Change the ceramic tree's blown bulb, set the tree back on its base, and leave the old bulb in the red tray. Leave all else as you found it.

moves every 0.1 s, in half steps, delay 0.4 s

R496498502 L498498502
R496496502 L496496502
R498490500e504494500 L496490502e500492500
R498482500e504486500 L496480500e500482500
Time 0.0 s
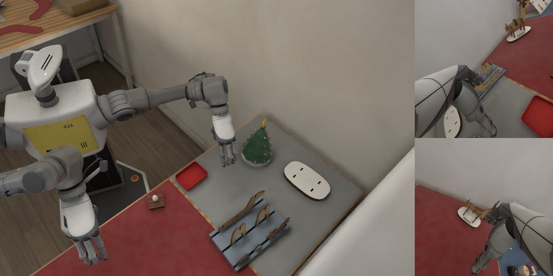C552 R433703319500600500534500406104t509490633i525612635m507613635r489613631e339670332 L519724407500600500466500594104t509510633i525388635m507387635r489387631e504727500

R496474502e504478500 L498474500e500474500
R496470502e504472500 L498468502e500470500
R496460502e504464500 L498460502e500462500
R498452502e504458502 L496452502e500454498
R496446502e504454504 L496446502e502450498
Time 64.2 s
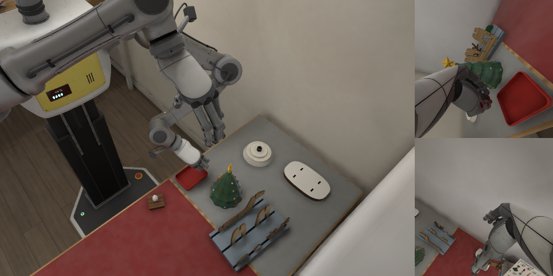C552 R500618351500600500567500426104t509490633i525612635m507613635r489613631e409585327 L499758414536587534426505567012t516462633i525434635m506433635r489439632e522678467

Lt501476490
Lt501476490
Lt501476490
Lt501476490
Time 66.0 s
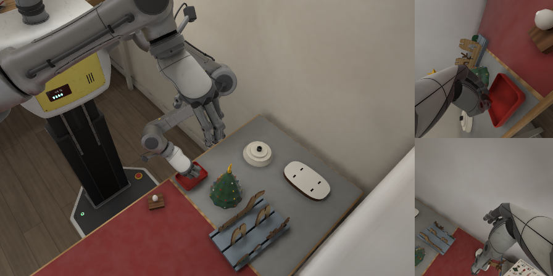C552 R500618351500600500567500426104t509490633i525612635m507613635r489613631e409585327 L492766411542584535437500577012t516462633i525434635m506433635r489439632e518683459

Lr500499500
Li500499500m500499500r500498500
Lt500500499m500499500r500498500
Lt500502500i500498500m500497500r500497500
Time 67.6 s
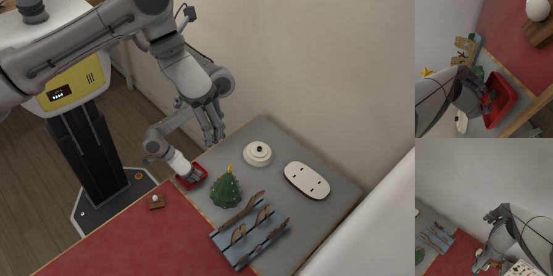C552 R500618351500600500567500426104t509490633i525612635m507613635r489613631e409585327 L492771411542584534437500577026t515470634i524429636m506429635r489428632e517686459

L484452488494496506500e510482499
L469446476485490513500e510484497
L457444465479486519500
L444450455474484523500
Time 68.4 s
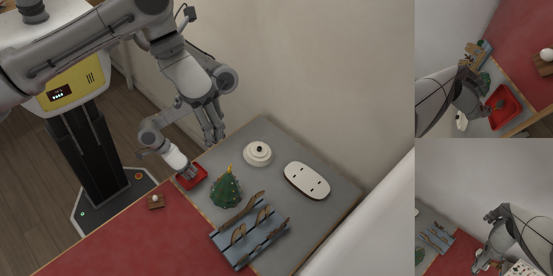C552 R500618351500600500567500426104t509490633i525612635m507613635r489613631e409585327 L485757405530592527431502572033t514474634i525425636m506425635r489424632e519682460

L421520435477488520500t500501500i500499500m500499500r500499500e453550465
L436518451482490516500t500503500i500497500m500498500r500498500e461540475
L456512466487492511500e472526484
L476508484
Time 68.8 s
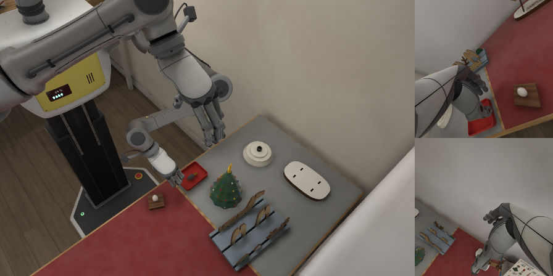C552 R500618351500600500567500426104t509490633i525612635m507613635r489613631e409585327 L469755392511599511423501564036t514475634i525424636m506423635r489423632e514689456

L490502495
hold
hold
hold
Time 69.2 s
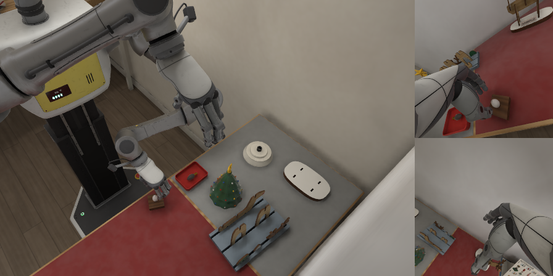C552 R500618350500600500567500426104t509490633i525612635m507613635r489613631e409585327 L458758382501600501419500558041t514478634i525421636m506421635r489421632e505698450

L498510501t500498500i500502500r500501500
L496522501t500497500i500504500m500502500r500503500
L496532501t500496499i500503499m500501499
L496532501t501490498i500506498m500503499r500504500
L496528501t500498500i500502500m500503500
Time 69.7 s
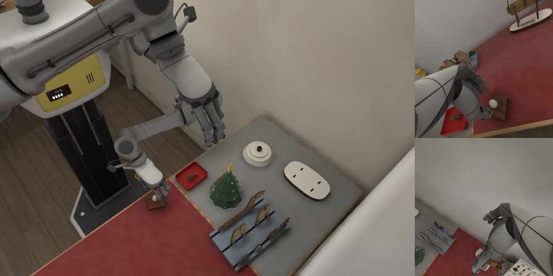C552 R500618351500600500567500426104t509490633i525612635m507613635r489613631e409585327 L457759382500600500419500558042t514478634i525420636m506421635r489420632e504699450

L498522501t499500500i500501500m500500501r500504500
L498518501t500492498i500505499m500502499e501500497
L498516501t500500501i500502500m500502500
L498510501t500499500m500501500
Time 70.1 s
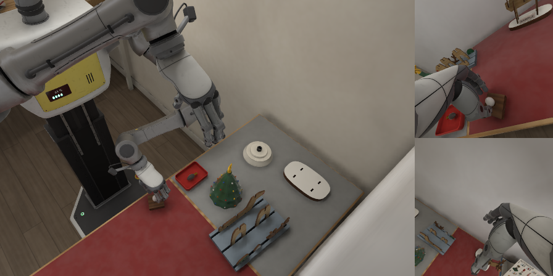C552 R500618351500600500567500426104t509490633i525612635m507613635r489613631e409585327 L456764382501600500419500558035t514475634i525424635m506422635r489423632e503701451

Lt500491498i499505499m500504500
Lt500501500i500500501m500502500
Lt499499500i500501500m500501500r500502500
Lt500491498i500506498m500503499r500505500
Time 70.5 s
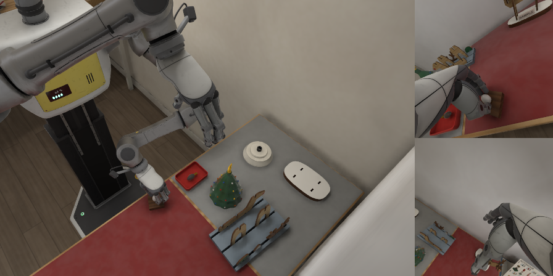C552 R500618351500600500567500426104t509490633i525612635m507613635r489613631e409585327 L456769382501600500419500558024t516468633i525429634m506425634r489427632e502702451

Lt502479494i499512496m500506498
Lt499506502i500497501m500500501r500502500
Lt499503501i500499501m500499501r500502500
Lt500491497i499506498m500503499
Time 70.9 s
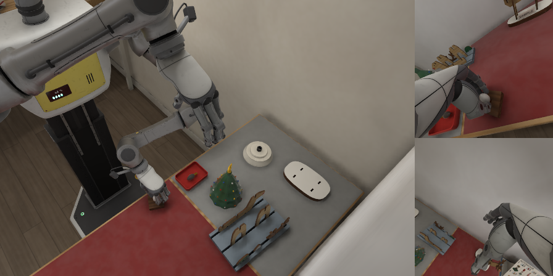C552 R500618351500600500567500426104t509490633i525612635m507613635r489613631e409585327 L456770382500600500419500558022t516467633i524430635m506428635r489428632e502702451

Lt502477492i499513496m500507498r500502500
Lt502480493m500507498
Lt501483494
Lt501483494i498512496m500508497r500501500
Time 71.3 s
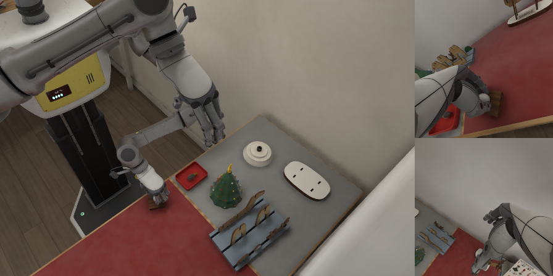C552 R500618351500600500567500426104t509490633i525612635m507613635r489613631e409585327 L456770382500600500419500558020t516466634i524431635m506429635r489432632e502702451

Lt501482493m500509497
Lt501481493r500501500
Lt501480492i499512496r500501500
L498496501t501479492i499513496m500509497
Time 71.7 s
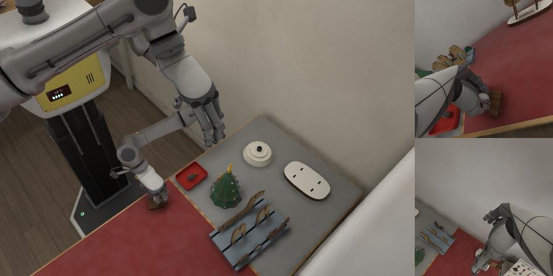C552 R500618351500600500567500426104t509490633i525612635m507613635r489613631e409585327 L456770382500600500419500558013t517460632i525434634m506429635r489434632e502702451

L498482501t501479492i498513496
L501466502t501478491m500510496r500501500
L511454507t501478491m500511496
L526448515t501478491i498513495e534468514
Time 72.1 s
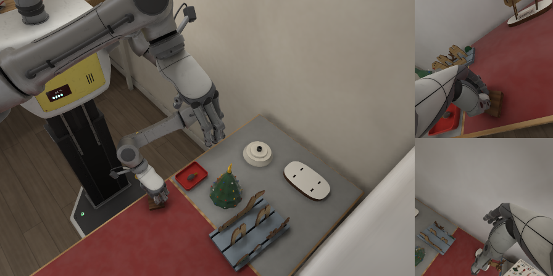C552 R500618351500600500567500426104t509490633i525612635m507613635r489613631e409585327 L456770382500600500419500558013t517461633i525434634m506430635r489435632e502702451

L549442529500498500500t501479491e550452530
L567442540500494500500t501478491e556444549
L583458549500482500500t501478491e548450566
L593478554500472500500t501478491e536460575
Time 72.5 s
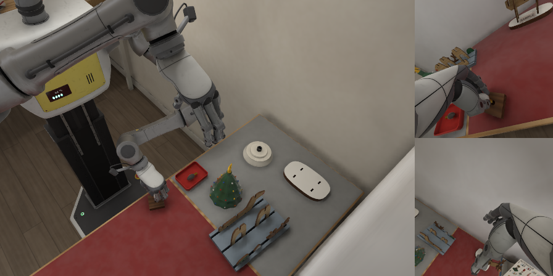C552 R500618350500600500567500426104t509490633i525612635m507613635r489613631e409585327 L457764382500600500419500558012t517460633i525435635m506430635r489436632e504700452

L596494558500466500500t501478491e529464577
L598498557502466499500t501478491e526460574
L597500555502468499500t501478491e520458569
L599500555501468497500t501478491e517458568
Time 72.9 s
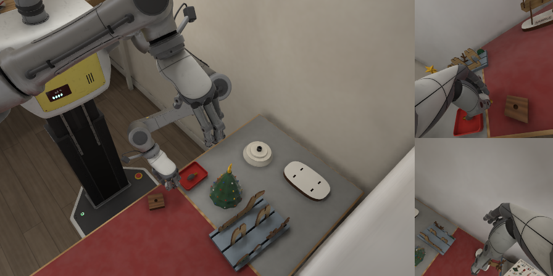C552 R500618351500600500567500426104t509490633i525612635m507613635r489613631e409585327 L471753389500600500416500554012t517460633i525435635m506430635r489437632e514690461

L598500557499466498500t501478491e514458563
L598498557499466498500t501478491e512456559
L598498557499468498500t501478492e511456553
L598500557501468497500t501478492e509456548
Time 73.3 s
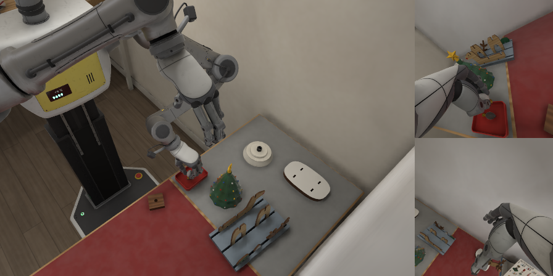C552 R500618351500600500567500426104t509490633i525612635m507613635r489613631e409585327 L489753400499600500406499535012t517460633i525435635m506430635r489437632e519682477

L595498556502468499500t501478491e506458540
L597498555500468500500t501478491e505458536
L597498555499468498500t501478491e504464532
L598498557499466498500t501478491e502468527
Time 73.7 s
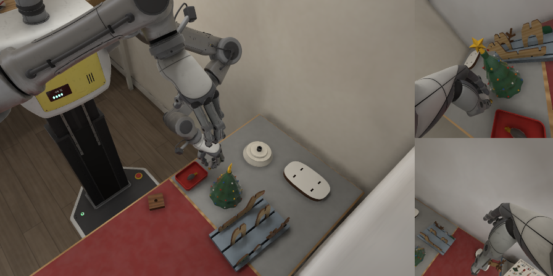C552 R501618351500600500567500426104t509490633i525612635m507613635r489613631e409585327 L512753413500600500400500509012t517460633i525435635m506430635r489437632e522673491

L596498558501466497500t501478491e502472520
L596498558501468497500t501478491e502476514
L595498554499470498500t501478491e503478510
L590498551500470500500t501478491
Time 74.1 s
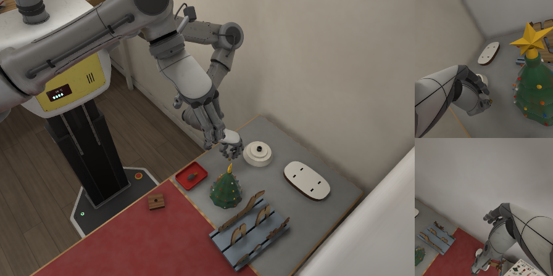C552 R500618351500600500567500426104t509490633i525612635m507613635r489613631e409585327 L533754424499600500401499486012t517460633i525435635m506430635r489437632e523664499

L572496542500474500500t501478491
L550496530501482497500t500478491
L526496517501492497500t500478491
Lt500478491i498512496
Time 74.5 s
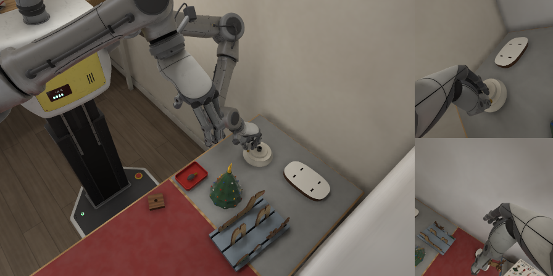C552 R500618351500600500567500426104t509490633i525612635m507613635r489613631e408585327 L553754436500600500407500464012t517460633i525435635m506430635r489437632e523659503

Lt500478491
Lt500478491
L496500499t500478491
L493508498t500479491
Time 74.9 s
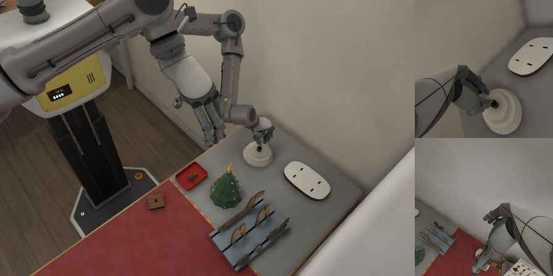C552 R501618351500600500567500426104t509490633i525612635m507613635r489613631e408585327 L565754442500600500413500451012t517460633i525435635m506430635r489437632e523657504

L493514498t500479491
L493518498t500478491
L495516497t500479491m500511495
L495514497t500479491
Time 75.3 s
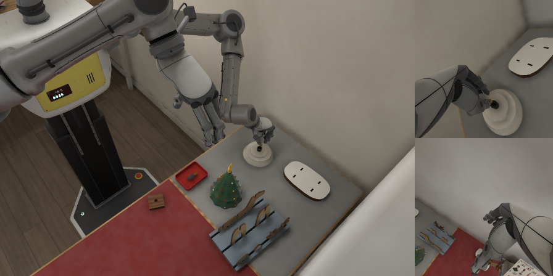C552 R500618351500600500567500426104t509490633i525612635m507613635r489613631e408585327 L566754442500600500413500451012t517460633i525435635m506430635r489437632e523657504

L497512499t500479491
Lt500479491m500511496
L496502499t500479491
Lt500477491m500510497
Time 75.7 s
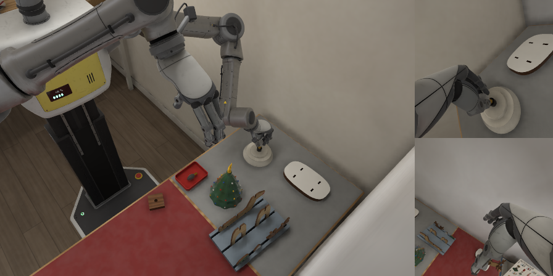C552 R501618351500600500567500426104t509490633i525612635m507613635r489613631e408585327 L565758442500600500413500451012t517460633i525435635m506430635r489437632e523660503

Lt500478491
L496500501500504500500t500478491
L494502502500526500500t500478491
L494502502498554501500t500477491
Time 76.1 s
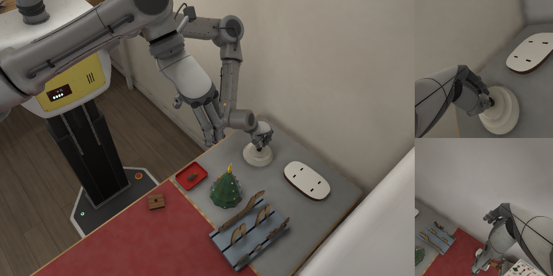C552 R500618351500600500567500426104t509490633i525612635m507613635r489613631e408585327 L565759442500600500413500451012t517461633i525435635m506431634r489437632e523661502

L495502504498582501500t500477491e491464545
L494502506498602501500t500477491
L495502506500614500500t500477490
L497502505500616500500t500477490m500509497
L497502505498616501500t500476490i499510496
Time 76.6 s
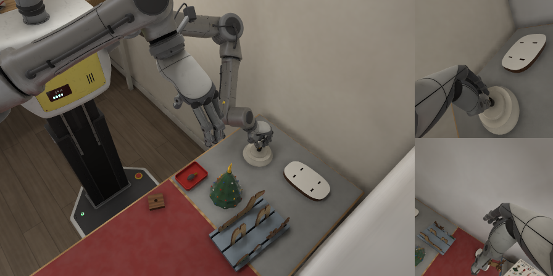C552 R500618351500600500567500426104t509490633i525612635m507613635r489613631e409585327 L565759442500600501405501468012t517461633i524435635m506431634r489437632e522659505

L497502505499614503500t500476490
L500502506501614502500t500475490
L500502506501614502500t500475490
L502502506498614501500t500475490e504554472
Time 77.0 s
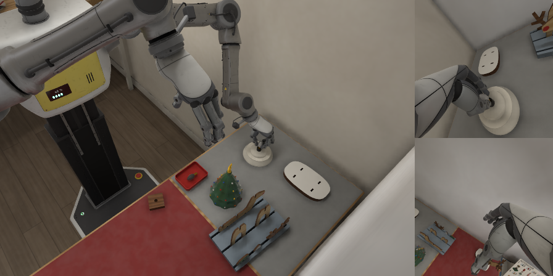C552 R500618351500600500567500426104t509490633i525612635m507613635r489613631e409585327 L564760442501600501409500542012t517462633i524437634m506432634r489437632e519651515

L503502503499614503500t500476490
L503502503501614502500t500475490
L504502501501614502500t500476490
L504502499502614499500t500476490
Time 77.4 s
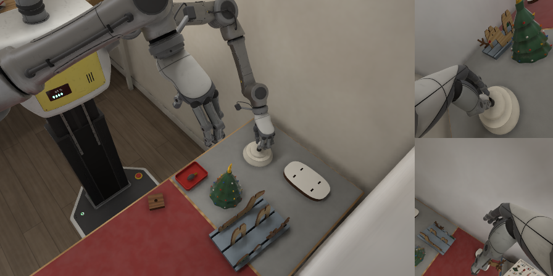C552 R500618351500600500567500426104t509490633i525612635m507613635r489613631e408585327 L564760443501600501468499595011t517462633i525437634m506432634r489437632e518653518

L503502497502614499500t500476490
L503502495504614499500t500477490
L503502495504614501500t502477490i498512496m500508498
L500502494504616501500t502477490
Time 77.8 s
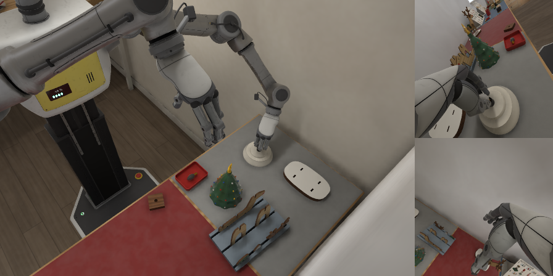C552 R500618351500600500567500426104t509490633i525612635m507613635r489613631e408585327 L565760444500600499546500589011t517461633i525436634m506431634r489437632e522662505

L499502492504614499500t502477491
L497502490504614499500t502477491
L495502491504614499500t502478491
L495502491502616499500t502478491m500509497
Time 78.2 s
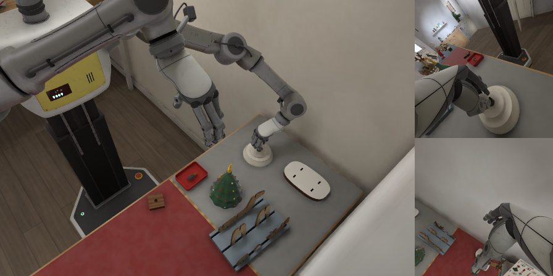C552 R500618351500600500567500426104t509490633i525612635m507613635r489613631e408585327 L566760444500600499596500528011t517461633i525436634m506431634r489437632e526668480

L493502492502616499500t502477490
L491502492502616499500t502477490
L491502492502614499500t502477490
L490502495500614500500t502478490
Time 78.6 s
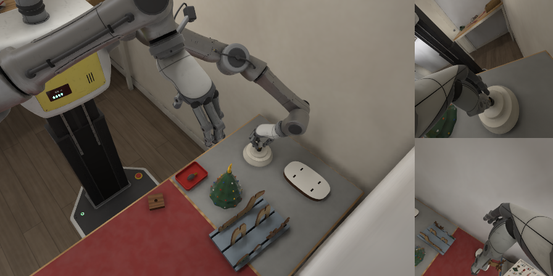C552 R500618351500600500567500426104t509490633i525612635m507613635r489613631e409585327 L567760443500600500587500450011t517461633i525436634m506431635r489437632e527665465

L491502497500614500500t502478491e509444503
L489502497500614500500t502478491e507448510
L489502499500614500500t502478491e505452517
L489502499500614500500t502478491
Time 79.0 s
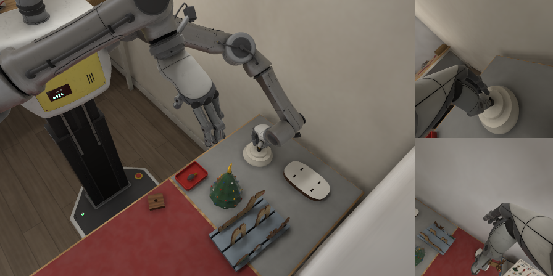C552 R500618350500600500567500426104t509490633i525612635m507613635r489613631e408585327 L567760442500600500523500403011t517460633i525436635m506430635r489437632e531652464

L490502501500612500500t502478491
L490502503500596500500t502478491
L492500502500576500500t501483494i498509497m500507498
L492500502500544500500t500494498i499503499m500502499
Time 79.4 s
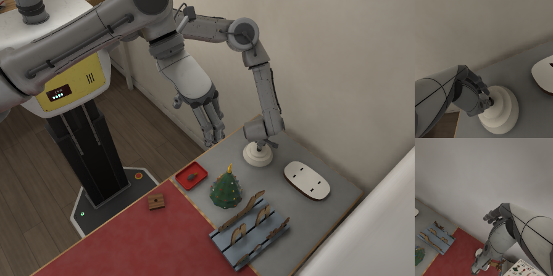C552 R500618350500600500567500426104t509490633i525612635m507613635r489613631e408585327 L566760441500600500446500416011t517461633i525436635m506431634r489437632e532641467

L494498502t500500499i500499500m500499500
Lt500501500r500499500
Lr500498500
Li500499500m500499500r500498500
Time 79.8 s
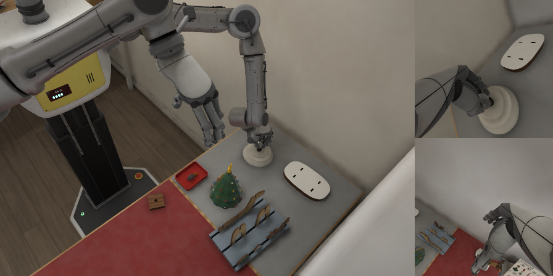C552 R500618351500600500567500426104t509490633i525612635m507613635r489613631e409585327 L565760442501600500405501469011t517461633i525436635m506430635r489437632e533634474

Lt500502500i500497500m500497500r500496500
Lt500503500i500497500m500496500
L498498501500482500500i500497500m500498500
L498498501500456500500m500501500
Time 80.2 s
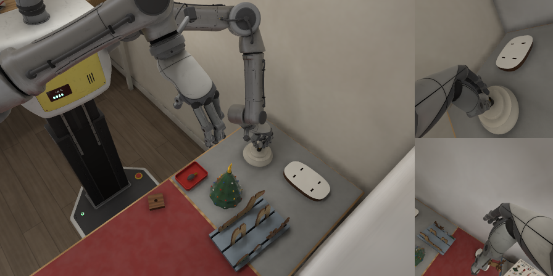C552 R501618350500600500567500426104t509490633i525612635m507613635r489613631e408585327 L565760442500600500403500476015t516463633i525434635m506429635r489436632e533633475

L497498499500426500500t500501500r500499500
L497496499500404500500t499504500i500499500r500496500
L499496498500392500500m501502500r500495500
L497498499501390502500t499503501r500497500
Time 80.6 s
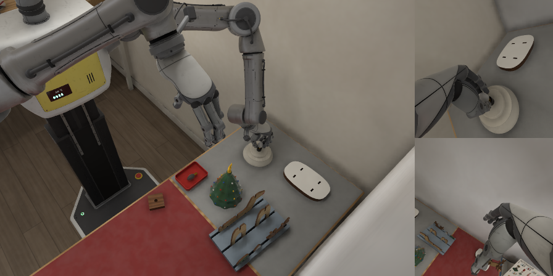C552 R500618351500600500567500426104t509490633i525612635m507613635r489613631e408585327 L565760442500600500404500471021t516465633i525431635m506425635r489432632e533634475

L497498499501388502500t500502501
L498498501500388500500
L498498501500388500500i499499500
L498498501498390501500
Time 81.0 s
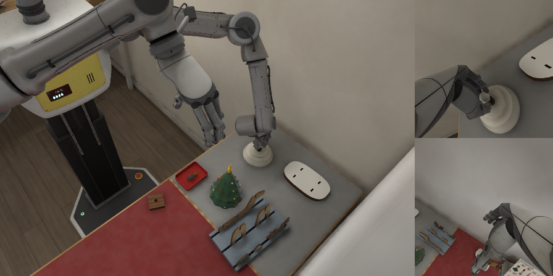C552 R500618350500600500567500426104t509490633i525612635m507613635r489613631e408585327 L565760442501600500439500421024t516469633i525429635m506427635r489428632e533640469

L498498501498390501500
L499498503498390501500
L497498503500390500500
L497498505499390498500
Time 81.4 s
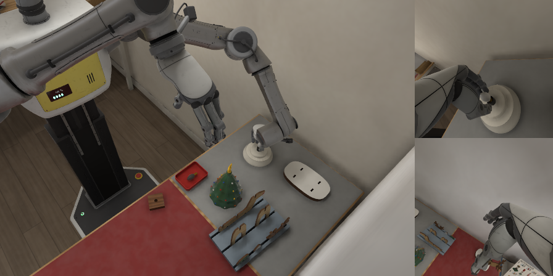C552 R501618351500600500567500426104t509490633i525612635m507613635r489613631e408585327 L565760442501600501504501400026t515470634i525429635m507428635r489427632e531651465

L497498503499390498500
L497498505497388499500
L495498506497390499500
L496496508497388499500e497496595
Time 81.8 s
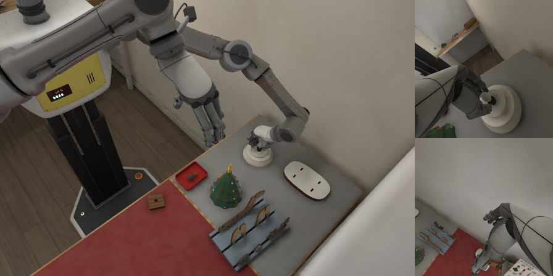C552 R501618351500600500567500426104t509490633i525612635m507613635r489613631e408585327 L565760442500600501580501440026t515471634i524428635m507428635r489427632e528663464

L495496504497388499500
L495496504497390499500
L494494502497390499500
L496494501496388499500
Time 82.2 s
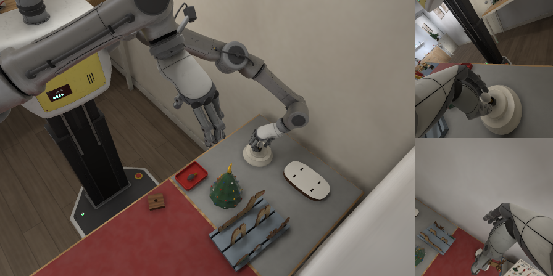C552 R501618351500600500567500426104t509490633i525612635m507613635r489613631e408585327 L566761442500600501599500515026t515471634i524428635m507428635r489427632e526669475

L496494501495388497500
L494496502497388497500
L494496502497390497500
L494496500497390499500
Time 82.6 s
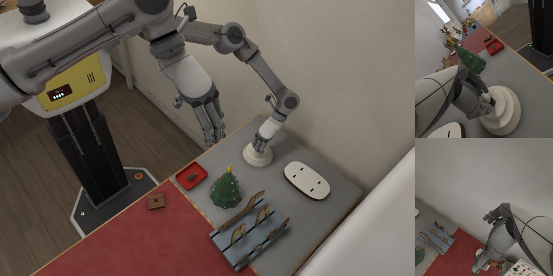C552 R501618351500600500567500426104t509490633i525612635m507613635r489613631e408585327 L566761443500600502567499574026t515471634i524428635m507428635r489427632e523663498

L495496497499388498500
L496496495499388496500
L497496497499388496500
L494496502501390497500
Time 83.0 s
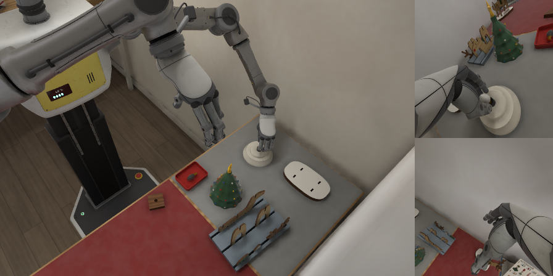C552 R500618351500600500567500426104t509490633i525612635m507613635r489613631e408585327 L565760443499600501484499599026t515471634i524428635m507428635r489427632e518656516

L492498502504390499500
L492498501504390499500i500499500r500501500
L491498499504402499500t500498500i500502500m500502500r500502500
L493496498504420499500t500495499i500501500m500500501
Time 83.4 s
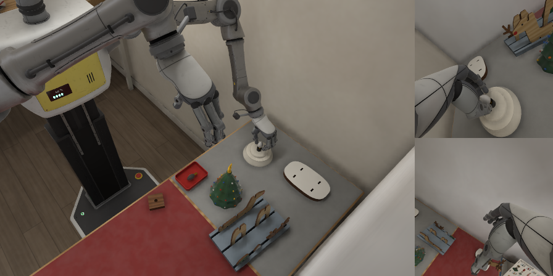C552 R500618350500600500567500426104t509490633i525612635m507613635r489613631e408585327 L566760442499600499418500557026t515471634i524428635m507428635r489427632e520649516

L496496499504450499500t500501500i500499500
L496496499504478499500t500500501i500501500m500501500
Lt500495499i500503500m500502499
Lt500501500i500499500m500501500r500501500
